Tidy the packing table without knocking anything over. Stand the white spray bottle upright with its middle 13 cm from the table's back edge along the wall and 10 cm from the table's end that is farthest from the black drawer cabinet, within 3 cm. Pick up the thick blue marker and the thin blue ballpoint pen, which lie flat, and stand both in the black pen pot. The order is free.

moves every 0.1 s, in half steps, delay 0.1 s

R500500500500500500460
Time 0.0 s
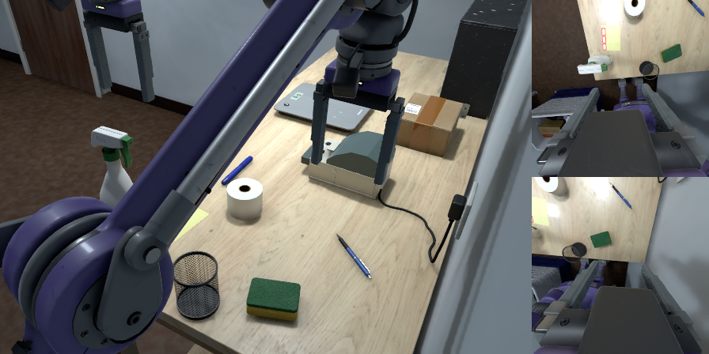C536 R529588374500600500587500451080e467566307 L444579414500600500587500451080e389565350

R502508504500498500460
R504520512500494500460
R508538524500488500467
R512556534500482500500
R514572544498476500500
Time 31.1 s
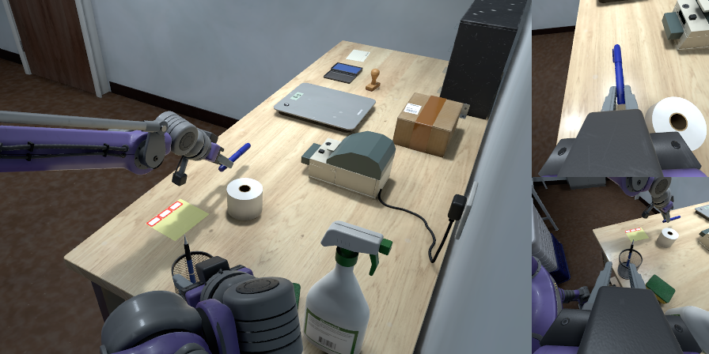C536 R474625359458556572586500551030e409569268 L477656477534573560588499452014e397573362

L508444430470492506500
L508438420466492506500
L506438416466492508500
L504442414466492508500
L502446414464490508500
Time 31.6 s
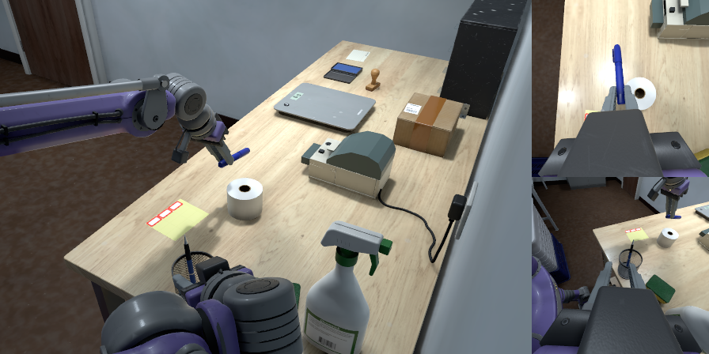C536 R474625359458556572586500551030e409569268 L479640457525589539591492460014e395569356

L500450414464490506500
L498454416464492506500
L496456416464492508500
L494460414464492508500
L492464414464492508500
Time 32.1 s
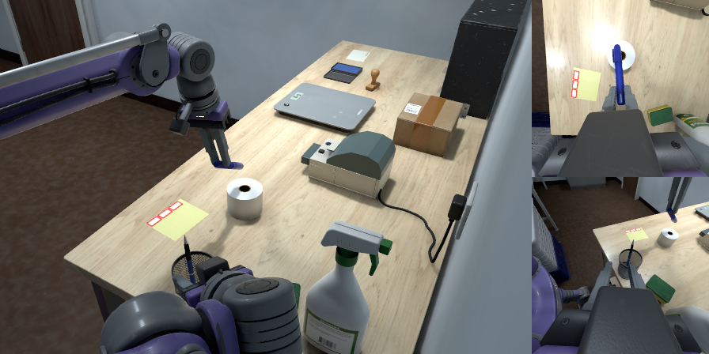C536 R474625359458556572586500551030e409569268 L478627433516598509595487472014e395568354

L490468416464490508500
L488470416464490508500
L486474416464492506500
L484478416464492506500
L482482416464492508500
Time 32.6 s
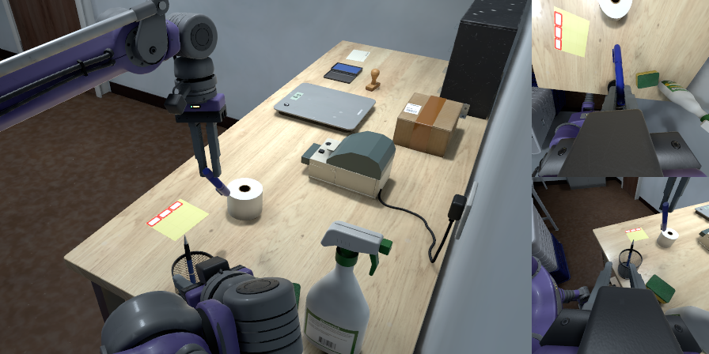C536 R474625359458556572586500551030e409569268 L475619410510597478598487484014e394567353

L482484416464490508500
L480488416464490508500
L476492418464492508500
L478496426468492506500
L480498438472494506500
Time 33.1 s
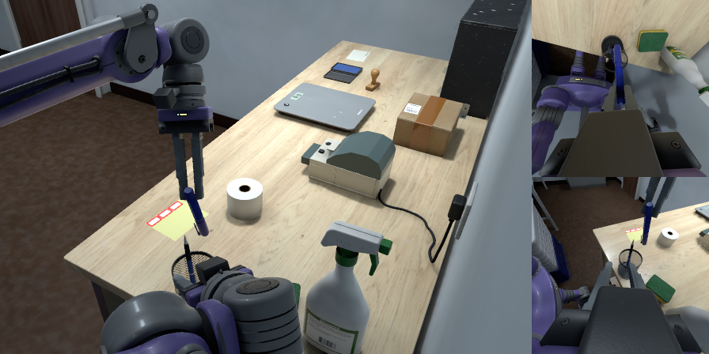C536 R474625359458556571586500551030e409569268 L469616388506586449600491496014e390565348

L486498454480496504500
L490498470486496502500
L494500484
L498500496498500502500
hold
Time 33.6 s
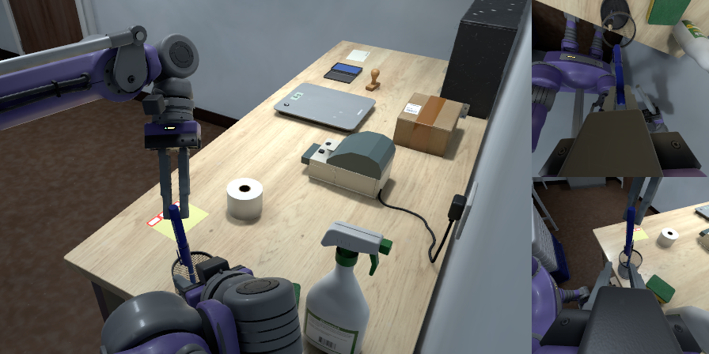C536 R474625359458556572586500551030e409569268 L466616379506578438600493501014e387564346

hold
L500514500
L500530500
L500550500
L500566500
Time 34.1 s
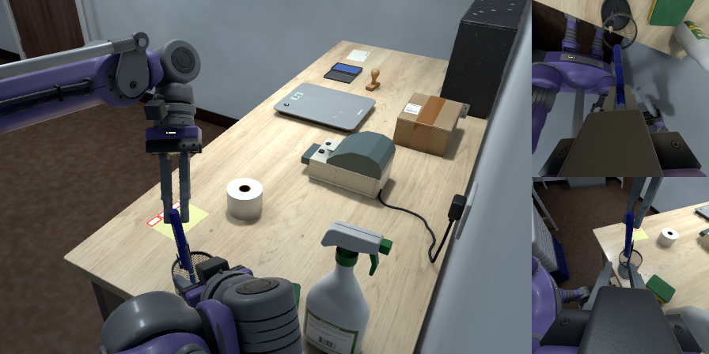C536 R474625359458556572586500551030e409569268 L466620379505578437600494501014e388564347

L500578500
L500580502
L500572502
L500560502
L498544500
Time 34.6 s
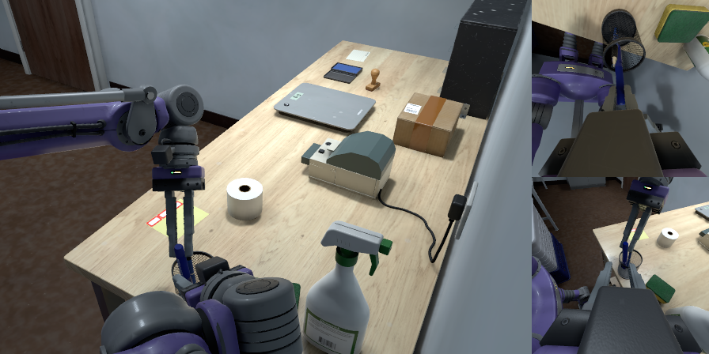C536 R474625359458556572586500551030e409569268 L466640379505578437600494501014e390565349

L500528500
L500512500
hold
hold
L500500500500500500520
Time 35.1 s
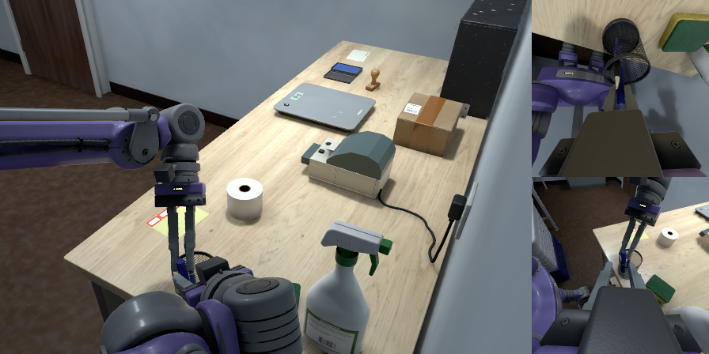C536 R474625359458556572586500551030e409569268 L466645379505578438600494501014e391566350

hold
hold
hold
L500498502
L500488506
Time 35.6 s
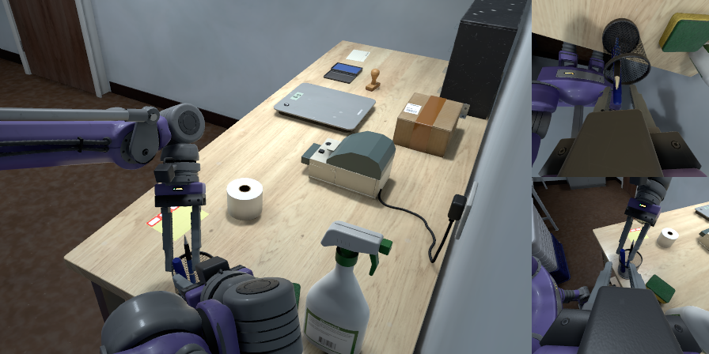C536 R474625359458556572586500551030e409569268 L466645379505578438600494501034e391566350

L498476510
L498458516
L498440522
L498420518
L500406510
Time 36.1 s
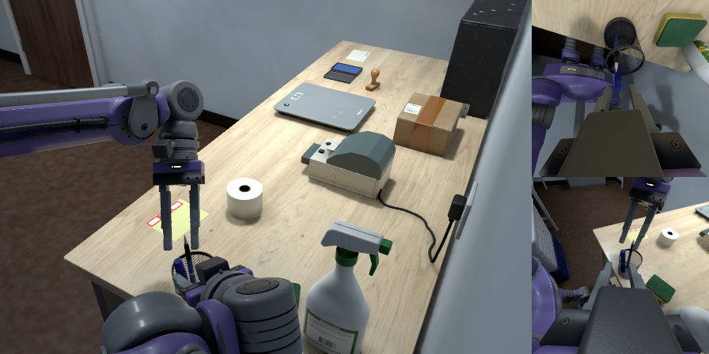C536 R474625359458556572586500551030e409569268 L466631383505578438600494501034e390565349

L500400504
L500402502
L500412500
L500426498
L500446498
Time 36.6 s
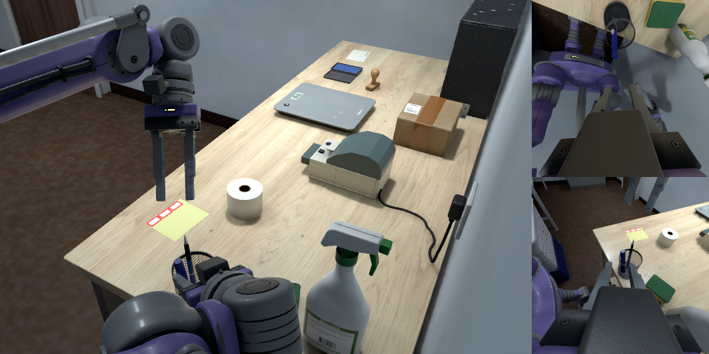C536 R474625359458556572586500551030e409569268 L466607384505578438600494501034e390565349

L500466500
L500484500
hold
hold
hold
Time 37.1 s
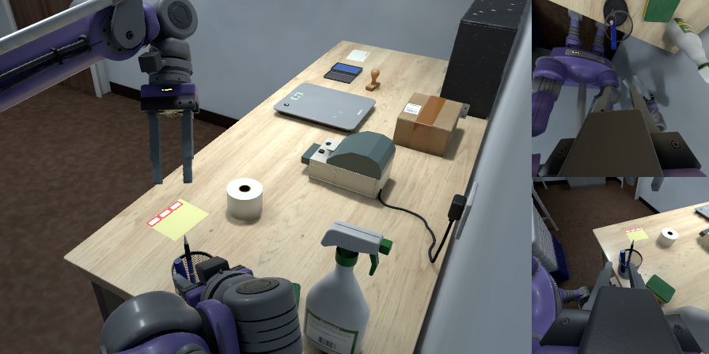C536 R474625359458556572586500551030e409569268 L466602384505578438600494501034e391565350

hold
hold
hold
hold
hold
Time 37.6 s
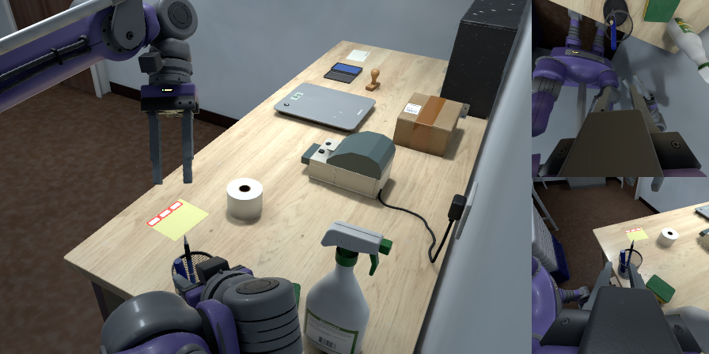C536 R474625359458556572586500551030e409569268 L466602384505578438600494501034e391565350

done
